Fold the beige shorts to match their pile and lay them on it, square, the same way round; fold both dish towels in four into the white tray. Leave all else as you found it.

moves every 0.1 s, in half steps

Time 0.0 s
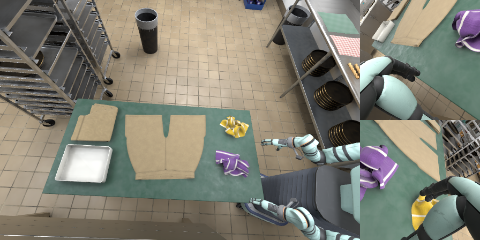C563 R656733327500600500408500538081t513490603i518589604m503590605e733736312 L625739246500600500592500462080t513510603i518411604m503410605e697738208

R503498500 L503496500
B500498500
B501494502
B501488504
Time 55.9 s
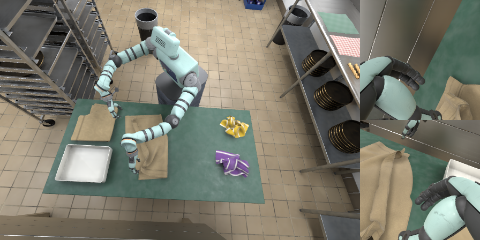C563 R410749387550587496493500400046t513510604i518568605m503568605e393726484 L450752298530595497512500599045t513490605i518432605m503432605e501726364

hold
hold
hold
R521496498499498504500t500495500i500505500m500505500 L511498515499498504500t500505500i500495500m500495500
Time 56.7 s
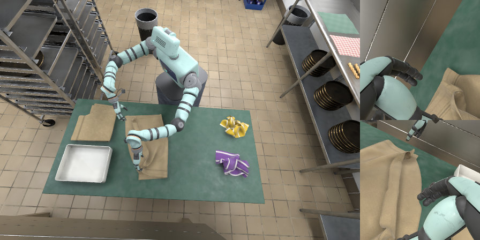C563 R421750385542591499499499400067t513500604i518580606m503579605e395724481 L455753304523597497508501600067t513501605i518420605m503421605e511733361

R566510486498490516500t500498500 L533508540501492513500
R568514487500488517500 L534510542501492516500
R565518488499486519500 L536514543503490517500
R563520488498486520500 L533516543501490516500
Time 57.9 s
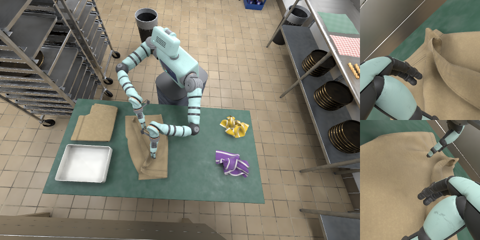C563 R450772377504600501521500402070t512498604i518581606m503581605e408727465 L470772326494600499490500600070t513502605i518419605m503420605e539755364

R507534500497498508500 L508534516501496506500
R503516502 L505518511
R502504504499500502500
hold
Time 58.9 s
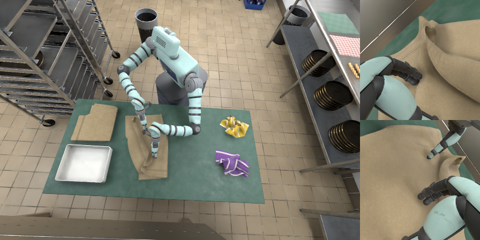C563 R451777377500600500522500403070t512498604i518581606m503581605e410730465 L471777328491600499489500599070t513502605i518419605m503420605e541758366

hold
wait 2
R493496503 L493496500500502500500
R484496501 L484496498
R480498500 L481496499499502502500
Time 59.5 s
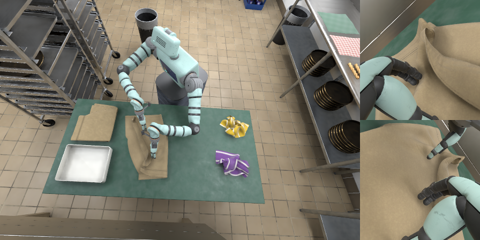C563 R449777377500600500522500403070t512498604i518581606m503581605e409730465 L468777327491600500490500599070t513502605i518419605m503420605e540758366

R477498501 L480496498499502502500
R477496501500502500500 L478496497499504502500
R476496500 L476494495
R473496500500502500500 L475494494499502502500
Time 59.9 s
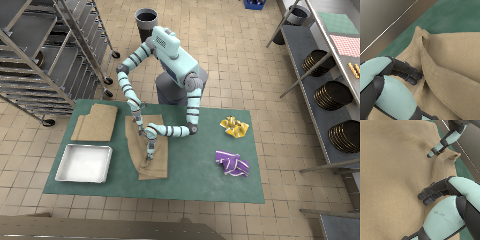C563 R444777376500600500522500402070t512498604i518581606m503581605e408730466 L464777326491600499492500600070t513502605i518419605m503420605e536757365

R471496499 L472496495500504503500
R468496500 L469496492500504503500
R467496501500502500500 L469496492499504502500
R466498500 L469496492498504503500
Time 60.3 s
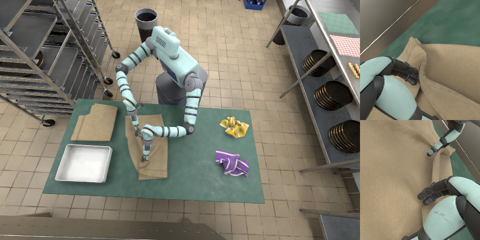C563 R436777376500600501520500402070t512498604i518581606m503581605e406730468 L456777323489599500495500600070t513502605i518419605m503420605e530756365

R467498498499502502500 L466496493499504504500
R467496498 L466496493500504503500
R464496499500502500500 L466494493499504502500
R463498501500504500500 L464496492499504502500
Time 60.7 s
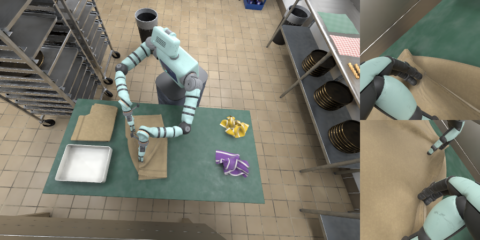C563 R428777375500600500519500402070t512498604i518581606m503581605e406731469 L448777321488599500498500600070t513502605i518419605m503420605e524754365

R463498501 L464496492499504504500
R464498499 L466496493499506504500
R466496500500502500500 L469496492
R466496500 L469496492499504502500
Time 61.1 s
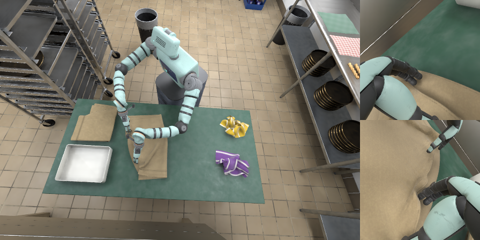C563 R420777374500600501517500402070t513498604i518581605m503581605e405731469 L441777318486599501501500600070t513502605i518419605m503420605e517752365

R467496498499502502500 L467494494498504503500
R471496499 L470494494498504503500
R472496502500502500500 L473496493499504502500
R472498502500502500500 L473496496
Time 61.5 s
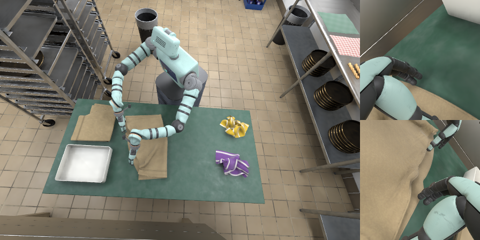C563 R413777373500600501516501401070t513498604i518581605m503581605e405731469 L434777316484599501504500600070t513502605i518419605m503420605e511749366

R473498500 L475496497500502503500
R477496501500502500500 L478494497499504502500
R480496500 L481494496499504502500
R483496500 L482496497
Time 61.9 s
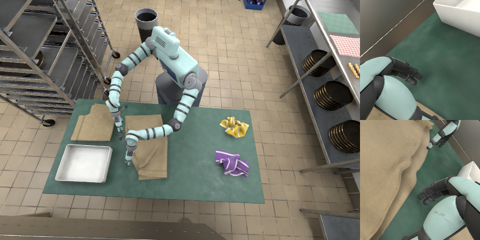C563 R408777372500600501515501401070t513498604i518581605m503581605e406731468 L429777314483599501506500600070t513502605i518419605m503420605e506747367

R486496502499502502500 L487496498
R492496504 L493496500499500502500
hold
hold
hold
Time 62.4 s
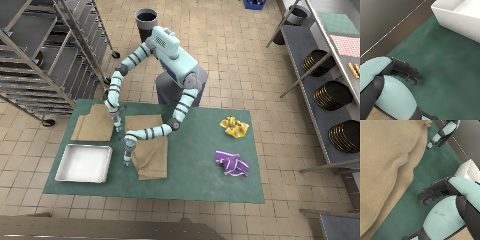C563 R406777372500600500514500401070t513498604i518581605m503581605e406731468 L427777314483599501506500600070t513502605i518419605m503420605e504746367

hold
R500476503498502499500t500503500i500498500m500497500 L501476508500506497500t500497500i500503500m500502500
R499454504498506499500t500505500i500496500m500495500 L502454511499510494500t500495500i500505500m500505500
R497440508500510500500i500496500 L502440514499512492500
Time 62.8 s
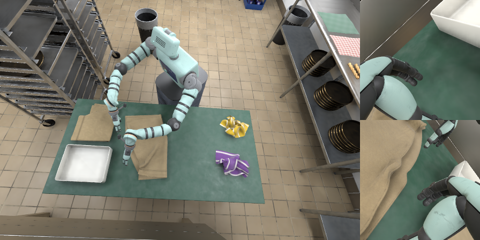C563 R406773372500600500512500401066t513500604i518579606m503578605e405729469 L427773315485599501510501599066t513500605i518422605m503421605e504744367

R496434509500510500500t500504500i500498500m500499500e493460500 L500434517498512489500t500492501i500505501m500503500
R496432509500510500500t500513500i500493500m500496500 L498432520498514489500t500499500i500501500
R490432510500512500500t500503500i500499500m500499500 L497432525499516487500
R489438512500514500500t500498500 L496438527498518486500
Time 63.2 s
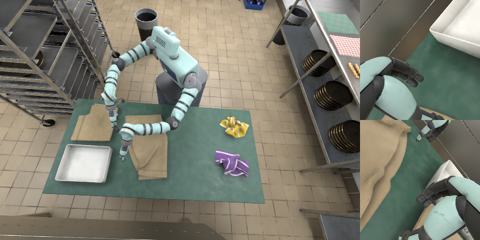C563 R404757374500600500502500400053t513509605i518574606m503575605e402720470 L427757319495600501523500597059t513496605i518425605m503424605e502738366

R488446513500516500500m500501500 L494444530498520486500e483468500
R484456516500518500500 L493454534499524492500
R483462517500518500500 L491462537500528497500
R479466519500518500500 L487468542500530500500
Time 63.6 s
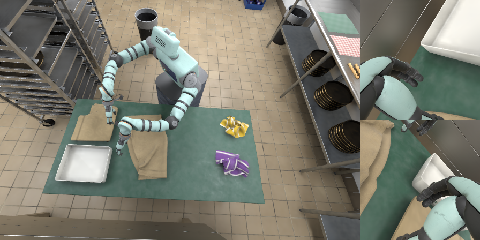C563 R400748377500600500489500401060t513503605i518576605m503575605e400714473 L424748326500600500541500591060t513497605i518425605m503424605e500734366

R475468521500520500500 L483468544500532500500
R469472527500520500500 L477470550500532500500
R467474528500520500500 L473472555502532501500
R464474530500520500500 L471474558502532501500
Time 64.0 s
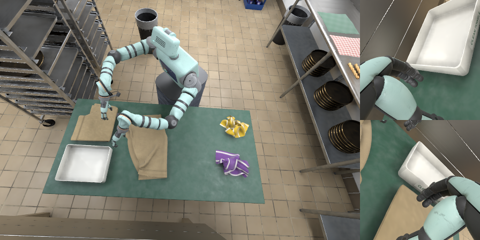C563 R393743382500600500473500404060t513503605i518576605m503575605e397710477 L419743337500600500562500578060t513497605i518425605m503424605e499733366

R462476532500520500500 L468478558500530500500
R461482534500518500500 L465482559500528500500
R461484534500518500500 L461484561500528500500
R460488533500518500500 L463486559500526500500
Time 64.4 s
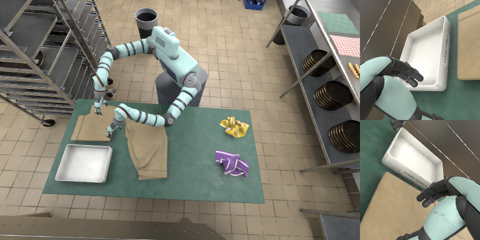C563 R385740388500600500462500408060t513503605i518576605m503575605e394707483 L412740348500600500576500565060t513497605i518425605m503424605e494732369

R460490533500516500500e490490520 L465488556502524501500
R464492530500514500500 L467490553502524501500
R467492528500512500500 L470492550500522500500
R470494525500512500500 L472494546500518500500
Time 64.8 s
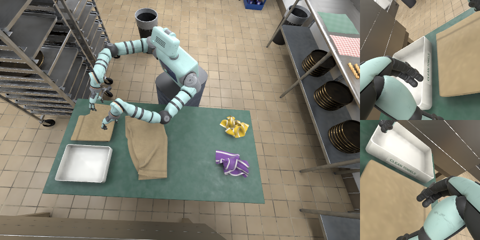C563 R376738395501600499451500413060t513503605i518576605m503575605e392705489 L403738360500600500588500548060t513497605i518425605m503424605e488731373

R474496523500510500500 L477496540500514500500
R487496515 L488496523
R498496506
hold
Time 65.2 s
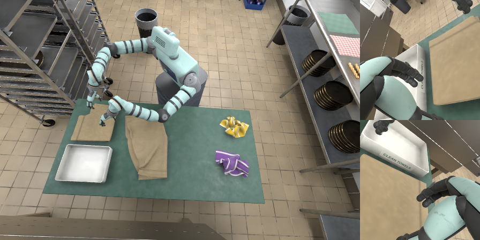C563 R372738397501600499448500415060t513503605i518576605m503575605e390705491 L400738365501600500590499544060t513497605i518425605m503424605e485730375

hold
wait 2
L504498501
R504496501
hold
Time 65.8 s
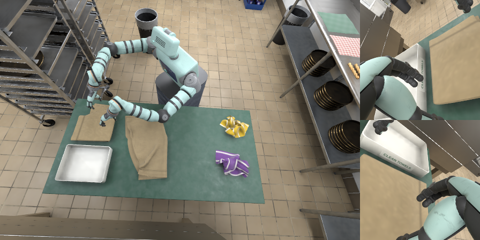C563 R373738397501600500448500415060t513503605i518576605m503575605e391705491 L400738364500600500590500544060t513497605i518425605m503424605e486731375

L503496502500502500500
hold
hold
B501498506
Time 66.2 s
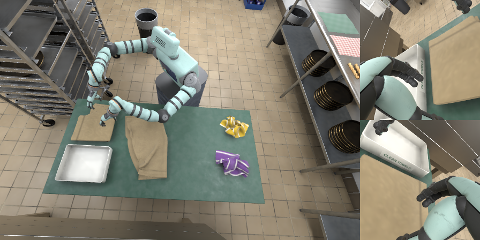C563 R373738397501600500448500415060t513503605i518576605m503575605e391705491 L400738364501600500590499544060t513497605i518425605m503424605e486731375

B503495516
B505492526
B507489536
B509486547
